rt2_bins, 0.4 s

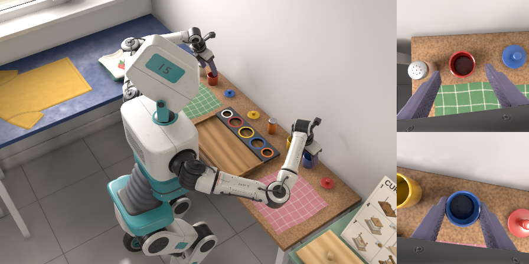R 611 -274 40, 34 3 -94, 8 -100 0, 56. L 533 431 102, 34 5 -94, 15 -99 0, 82. Base. Camera -419 -1141 1512, 34 61 -71, 86 -51 -3

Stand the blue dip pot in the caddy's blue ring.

0 118 144 175 128 128 132 163 128 128 128 128 128 128 92 128 128 128
